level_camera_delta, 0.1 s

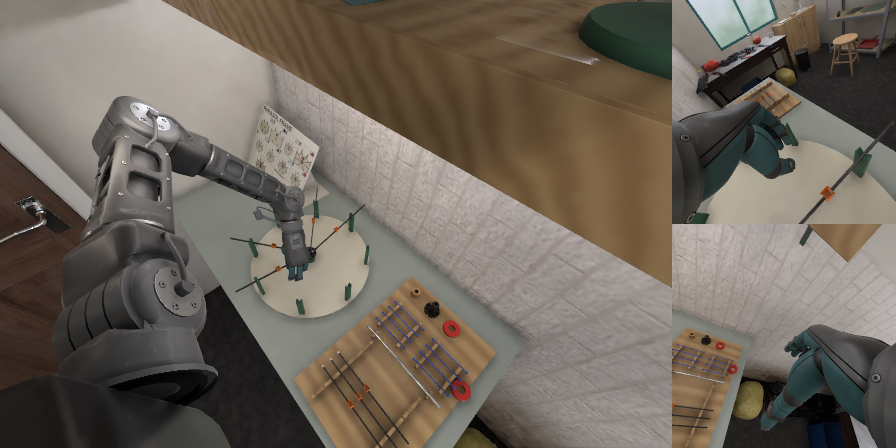R 204 340 -41, 0 100 0, 92 0 40, 96, tips 15 -12 123, 21 106 124, 4 106 125, -13 107 122. L -135 719 400, -17 98 -8, -43 0 90, 21, tips 15 -29 124, 24 -65 125, 7 -65 125, -10 -40 65. Base. Camera 1641, 0 78 63, 100 0 0

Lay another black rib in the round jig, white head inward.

R500500500 L531495444501526496501i500499500m500499500r500500500
